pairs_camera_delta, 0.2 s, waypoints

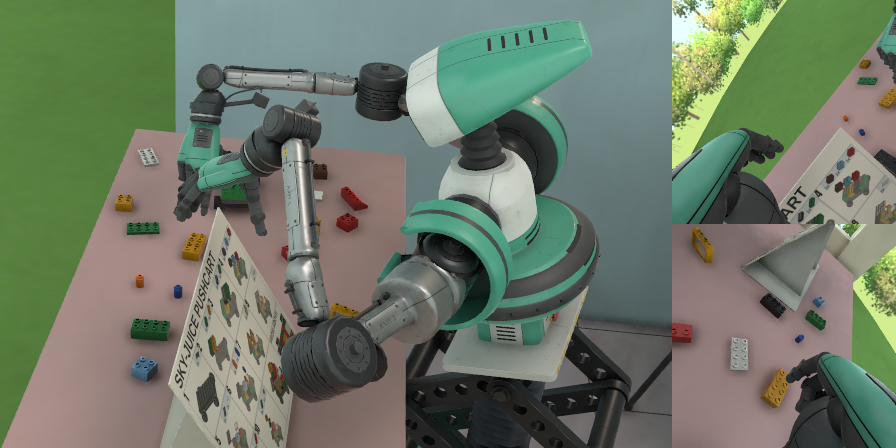R -247 -61 2096, -7 76 64, -9 64 -77, 60, tips 15 -4 124, 15 98 125, 6 44 74, -10 40 66, -21 39 59. L -167 -9 1633, -8 82 57, 92 28 -27, 96, tips 15 12 123, 21 -106 124, 4 -106 125, -12 -107 122, -28 -104 102. Base. Camera 1251, 8 -82 -57

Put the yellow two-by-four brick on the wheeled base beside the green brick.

R: position x=-17 y=+56 z=-40 rotation rx=-5.2 ry=+1.9 rz=+2.4 grip=-1 thumb thumb_x=+0 thumb_y=+0 thumb_z=+0 index index_x=+0 index_y=+0 index_z=+0 middle middle_x=+0 middle_y=+0 middle_z=+0 ring ring_x=+0 ring_y=+0 ring_z=+0 little little_x=+0 little_y=+1 little_z=-1 | L: position x=+0 y=+0 z=+0 | base forward=+1 left=+0 turn_left=+0.0
